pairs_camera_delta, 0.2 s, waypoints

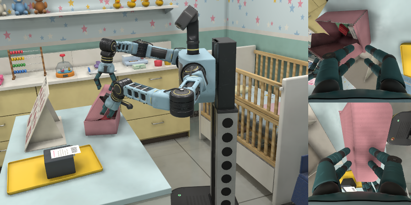R -260 -84 1652, -12 94 32, 99 11 6, 41, tips 19 -29 131, 19 29 131, -19 29 131, -19 -29 131. L -230 42 1511, -45 49 75, -21 75 -63, 23, tips 19 20 131, 19 -20 131, -19 -20 131, -19 20 131. Base. Camera 1481, -5 -94 -32

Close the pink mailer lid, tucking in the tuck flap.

R: position x=-1 y=+0 z=+0 rotation rx=+0.0 ry=+0.0 rz=+0.1 grip=+1 thumb thumb_x=+0 thumb_y=+0 thumb_z=+0 index index_x=+0 index_y=+0 index_z=+0 middle middle_x=+0 middle_y=+0 middle_z=+0 ring ring_x=+0 ring_y=+0 ring_z=+0 | L: position x=-26 y=+42 z=+33 rotation rx=+7.9 ry=+14.8 rz=-26.7 grip=+1 thumb thumb_x=+0 thumb_y=+0 thumb_z=+0 index index_x=+0 index_y=+0 index_z=-1 middle middle_x=+0 middle_y=-1 middle_z=+0 | base forward=+0 left=+0 turn_left=+0.0
